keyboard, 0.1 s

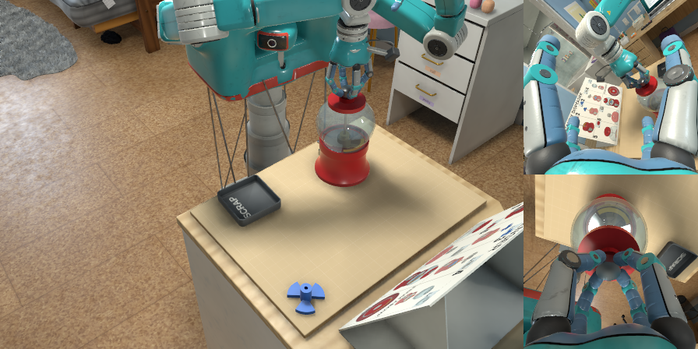R 160 625 936, 2 100 -2, -98 1 -22, 20, tips 0 -17 123, 13 0 123, 0 16 122, -20 0 122. L 278 454 1112, -60 7 -79, -80 0 60, 126, tips 0 73 123, 73 0 123, 0 -73 123, -73 0 123. Camera 863, -3 68 73, 100 4 0

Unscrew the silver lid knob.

R> f1 q11 x15
